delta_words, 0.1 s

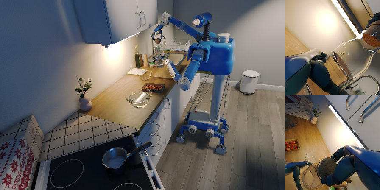R 116 416 1846, 3 100 0, -100 3 -4, 62, tips 15 8 125, 21 85 125, 3 85 126. L 121 605 1852, 13 -2 99, 99 -6 -13, 96, tips 9 9 123, 20 -109 123, 2 -101 125. Base. Camera 825, -5 50 86, 99 11 0

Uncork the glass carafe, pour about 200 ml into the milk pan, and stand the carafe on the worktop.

R right 2 up 25 near 1 tipaway 0 close 14t502535494i499476497m501487498 L right 2 up 4 tipaway 0 close 11t508471503i499528507m502514500 B500500500
